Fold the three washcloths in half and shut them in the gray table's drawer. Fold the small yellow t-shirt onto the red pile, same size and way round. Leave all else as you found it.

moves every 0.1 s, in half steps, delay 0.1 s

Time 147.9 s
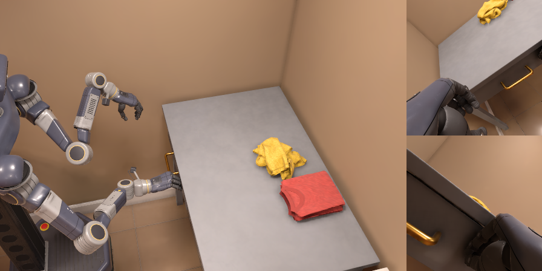C547 R473862515569570521567428519000t515538625i521547624m505542621r488546620l473553609e402821427 L421814570501600495403500478031t515476624i521430625m504430625r487429622l473427609e378807511

R479490485t499506498
R460488482e488500470
R446486484m499504501
R448484483i500499499m500501500 L496496499
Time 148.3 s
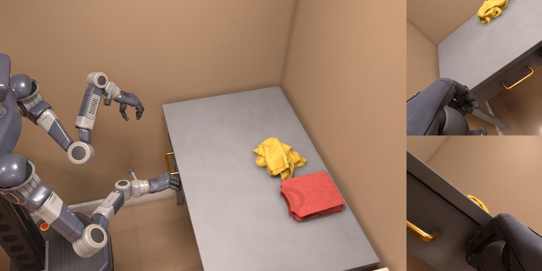C547 R468860512568570520568429520000t515541624i522552626m504550625r487551622l473553609e399822422 L422814570501600494403500478031t515476624i521430625m504430625r487429622l473427609e378807511

R455480481499500502500t501507497i499496498m500499499 L500496500t500501500i500499500m500498500r500499500l500499500
R470470481496502509500t501503498i500499499m500501500r500502500l500501500 L506494500501500498500
R482458480495502518500t500496500i500504500m500504500r500505500l500504500e508476475 L512492499503500497500t500502500i500498500r500498500l500498500
R490448478494502522500t500487501i501513501m500508500r501507500l498510500e516464475 L514490498505500496500
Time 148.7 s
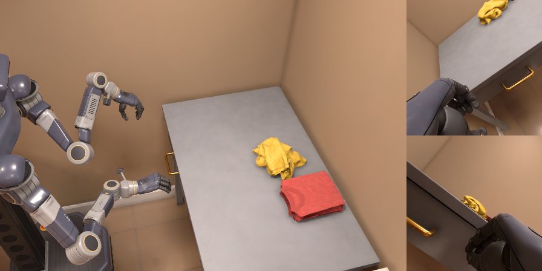C547 R460855508565574518571433520000t515543623i522552625m503551625r487552622l473554609e397820415 L422813570502600495403501478033t515477624i521429625m504428625r487428622l473427609e378807511

R494442477494504522500t500490502i500508501r500507500l500505500e519460478 L514488498505498496500t500502500i500498500m500498500r500498500l500498500
R495438476494504522500t500487501i499511500m500512500r500508499l501508500e522458483 L514486498505498495500t500502500
R495440476494504522500t500495501i499504500m501506501r500507500l501505500e525456485 L514488498505500495500t500502500i500498500m500498500r500498500l500498500
R496440478494504522500t500491500i499508500m501510501r500509500l500511500e523456487 L516488498505500496500t500502500
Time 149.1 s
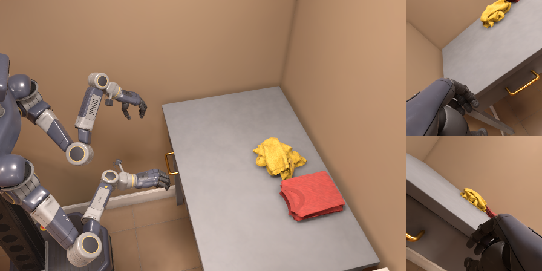C547 R458843502551585513582447521018t514530624i522563626m503562625r488560621l473562609e402811411 L426811569505600499403505477037t515479624i521427625m504427625r487426622l473425609e378807510

R498438478493502521500t500497500i500503500m500504500l500506500e524450489 L517486495503500497500t500502500i500498500m500498500r500498500l500498500
R502438477495502518500t500494500i500506500m500507500r500508500l500508500e521448486 L519484495503500495500t500502500
R504438476496502516500t501498500i500502500m500503500r500504500l500503500e515454486 L519482495502500493500t500502500i500498500m500498500r500498500l500498500
R506436476497500513500t501495500i500505500m500505500r500505500l500505500e511452487 L521482494500500494500
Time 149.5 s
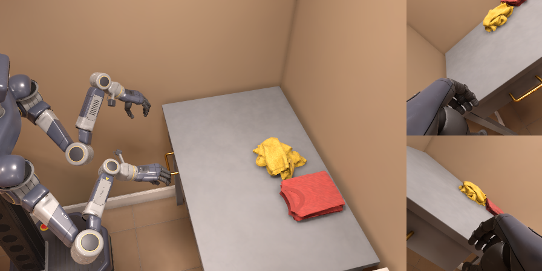C547 R458830497539592509589460521031t514524624i521570626m504569625r488570621l473572609e406800408 L431808568508600502403508477041t515481624i521425625m504425625r487424622l473423609e378805509

R508436475497500513500t501497500i500502500e511450487 L521482494501500496500t500502500i500498500m500498500r500498500l500498500
R508434477497500513500t500496500i500504500m500505500r500505500l500505500e510452491 L521482494503500495500
R508434477496500514500t500497500e510450491 L521480492502500493500t500503500i500498500m500498500r500498500l500498500
R508436475496500514500t500496500i500504500m500504500r500504500l500504500e508450492 L521480492500500494500t500502500
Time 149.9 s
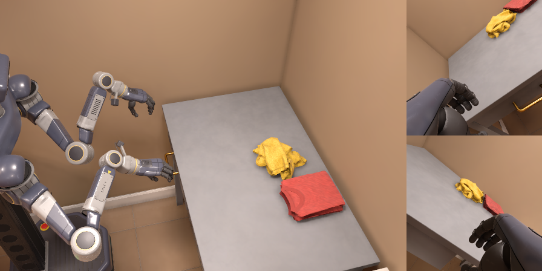C547 R460816491529595507593470522039t515520624i521574626m504574625r488575621l473577610e408789405 L436804567512599503403512477045t515483624i521423625m504423625r487422622l473421609e379804509

R508436475497500513500e505458495 L521482494500500494500t500502500i500498500m500498500r500498500l500498500
R510434476497500513500t500496500i500504500m500504500r500504500l500504500e505456496 L523482494500500494500
R509440479497500511500 L521482494501500496500
R503462487498500507500 L512488497
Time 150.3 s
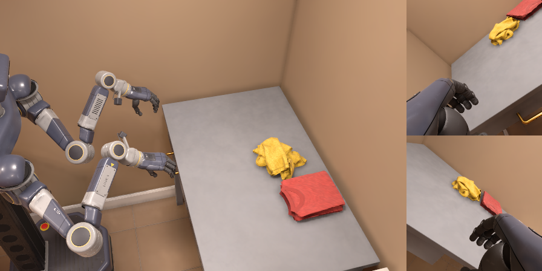C547 R462802486519598504595480523047t515516624i522578626m504578625r488579621l472581610e409780404 L442800565516599504404516477049t515485624i521421625m504421625r487420622l473419609e380802509

hold
R498498501 L496500501499500498500
hold
hold
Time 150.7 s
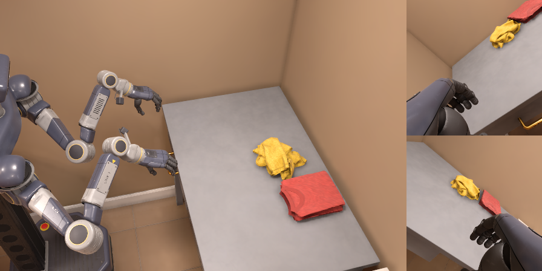C547 R462799484517598504596482523050t515515624i522579626m504579625r488580621l472582610e409779404 L443799565517598504404517477049t515485624i521421625m504421625r487420622l473419609e380801509

hold
hold
R497498503 L497498503
L497498505
R497498503
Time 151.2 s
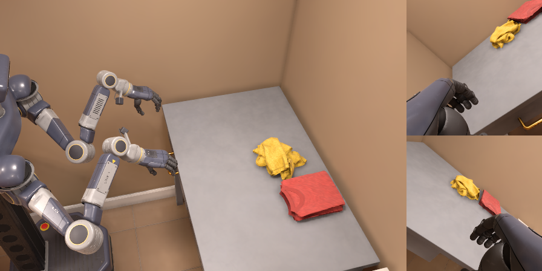C547 R462799485517598504596482523050t515515624i522579626m504579625r488580621l472582610e409779404 L443799565517598504404517477049t515485624i521421625m504421625r487420622l473419609e380801509

hold
hold
hold
R498490501e501490502 L496492501e498492499
R498476501e501478502 L496478501e498480499
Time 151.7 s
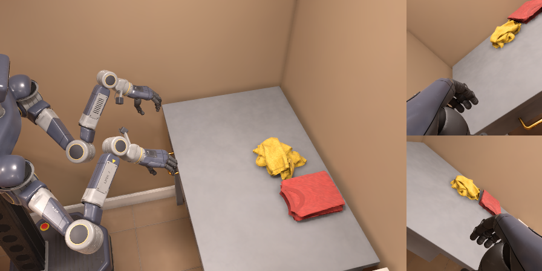C547 R462798485517598504596482523050t515515624i522579626m504579625r488580621l472582610e409778404 L443798565517599504404517477049t515485624i521421625m504421625r487420622l473419609e380801509

R496464501e501464502 L498464501e500466500
R497454503e503456503 L498454501e502458501
R499444502e503452503 L497444503e505450503
R498446501e503454503 L497446503e504450501
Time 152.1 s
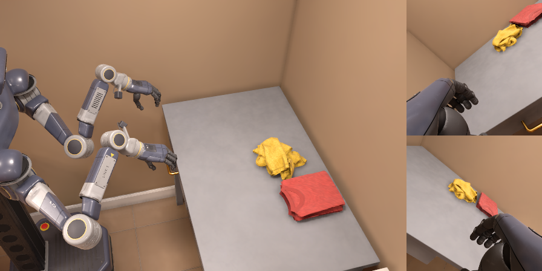C547 R462789485517598504596482523050t515515624i522579626m504579625r488580621l472582610e409769404 L443789565517598504404517477049t515485624i521421625m504421625r487420622l473419609e380791509

R496454501e501458502 L498454501e500456500
R496458501e501458502 L498458501e500460500
R496460501e501460502 L498460501e500462500
R499460502e501462502 L496460501e500462500
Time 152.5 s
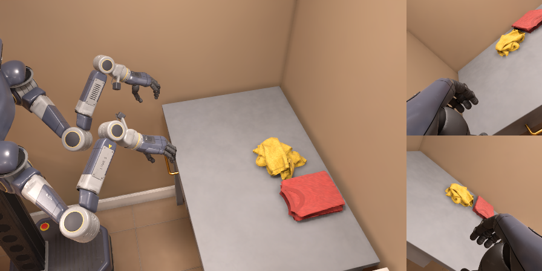C547 R462779485517598504596482523050t515515624i522579626m504579625r488580621l472582610e409759404 L443779565517598504404517477049t515485624i521421625m504421625r487420622l473419609e380782509

R499458502e501460502 L496458501e500460500
R497458503e501460502 L499458502e500460500
R496464501e500462500 L499464502e498464501
R496476501e500470500 L496476501e494474500
